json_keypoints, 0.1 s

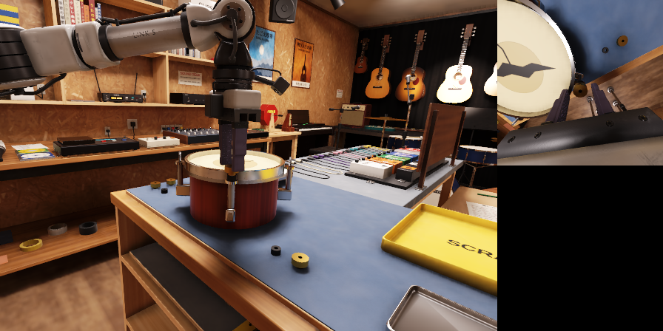R 791 -27 157, 0 -1 -100, -30 -96 1, 42. Base. Camera 481 -368 263, 70 67 -24, 70 -71 5
{"arm": {"points": [790.4, -26.2, 276.6, 799.8, 2.1, 156.3, 781.6, -56.9, 156.8]}, "base": [0.0, 0.0, 0.000]}

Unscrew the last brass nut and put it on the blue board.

{"arm": {"points": [790.4, -26.2, 269.6, 793.9, -17.1, 149.5, 787.5, -37.8, 149.7]}, "base": [0.0, 0.1, 0.000]}
